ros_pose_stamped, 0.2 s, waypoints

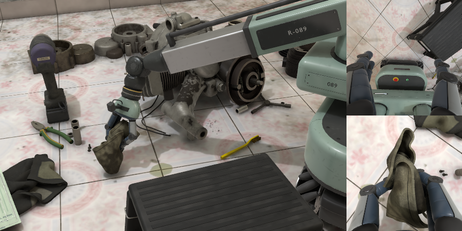R 321 -767 78, 47 -7 -88, -10 -99 3, 12, tips 0 -18 143, 12 13 147, -12 10 145. L 529 -7 525, 0 0 -100, 0 -100 0, 126, tips 0 75 145, 12 -74 147, -12 -74 147. Camera 1155 -11 895, -70 -46 -54, -53 85 -3
right_pose: {position: {x: 0.3212, y: -0.7667, z: 0.0780}, orientation: {x: 0.969, y: -0.047, z: 0.242, w: 0.025}}
right_gripper: {position: 0.0121}
right_thumb: {thumb_x: 0.0000, thumb_y: -0.0176, thumb_z: 0.1429}
right_index: {index_x: 0.0115, index_y: 0.0131, index_z: 0.1474}
right_middle: {middle_x: -0.0115, middle_y: 0.0102, middle_z: 0.1453}
left_pose: {position: {x: 0.5293, y: -0.0070, z: 0.5252}, orientation: {x: -1.000, y: 0.000, z: -0.002, w: 0.000}}
left_gripper: {position: 0.1261}
left_thumb: {thumb_x: 0.0000, thumb_y: 0.0752, thumb_z: 0.1454}
left_index: {index_x: 0.0115, index_y: -0.0741, index_z: 0.1465}
left_middle: {middle_x: -0.0115, middle_y: -0.0741, middle_z: 0.1465}

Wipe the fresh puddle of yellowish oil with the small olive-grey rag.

right_pose: {position: {x: 0.3243, y: -0.7678, z: 0.0427}, orientation: {x: 0.968, y: -0.047, z: 0.244, w: 0.029}}
right_gripper: {position: 0.0004}
right_thumb: {thumb_x: 0.0000, thumb_y: 0.0043, thumb_z: 0.1323}
right_index: {index_x: 0.0115, index_y: -0.0103, index_z: 0.1360}
right_middle: {middle_x: -0.0115, middle_y: -0.0088, middle_z: 0.1362}
